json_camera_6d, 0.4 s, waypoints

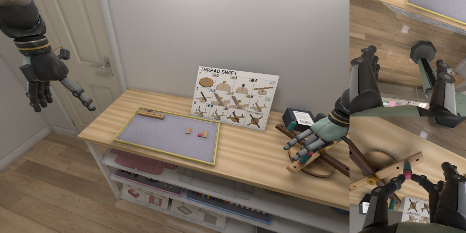R 502 124 573, -3 75 66, -99 8 -13, 10, tips 0 -14 144, 23 78 145, 0 13 146, -23 78 145. L -316 -35 450, 0 77 63, 99 7 -9, 126, tips 0 76 145, 23 -74 147, 0 -74 147, -23 -74 147. Base. Camera 614, 0 -77 -64
{"right": {"position": [0.502, 0.124, 0.573], "rotation": [0.144, 0.652, -0.744, -0.989, 0.075, -0.125], "gripper": 0.010, "thumb": [0.000, -0.014, 0.144], "index": [0.023, 0.078, 0.145], "middle": [0.000, 0.013, 0.146], "ring": [-0.023, 0.078, 0.145]}, "left": {"position": [-0.316, -0.035, 0.450], "rotation": [0.115, -0.631, 0.767, 0.993, 0.073, -0.089], "gripper": 0.126, "thumb": [0.000, 0.076, 0.145], "index": [0.023, -0.074, 0.147], "middle": [0.000, -0.074, 0.147], "ring": [-0.023, -0.074, 0.147]}, "base": [0.000, 0.000, 0.000]}

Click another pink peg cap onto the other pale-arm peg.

{"right": {"position": [0.501, 0.120, 0.569], "rotation": [0.143, 0.651, -0.745, -0.989, 0.075, -0.125], "gripper": 0.001, "thumb": [0.000, 0.004, 0.137], "index": [0.023, 0.079, 0.145], "middle": [0.000, -0.014, 0.131], "ring": [-0.023, 0.078, 0.145]}, "left": {"position": [-0.316, -0.035, 0.450], "rotation": [0.115, -0.630, 0.768, 0.993, 0.072, -0.089], "gripper": 0.126, "thumb": [0.000, 0.076, 0.145], "index": [0.023, -0.074, 0.147], "middle": [0.000, -0.074, 0.147], "ring": [-0.023, -0.074, 0.147]}, "base": [0.000, 0.000, 0.000]}
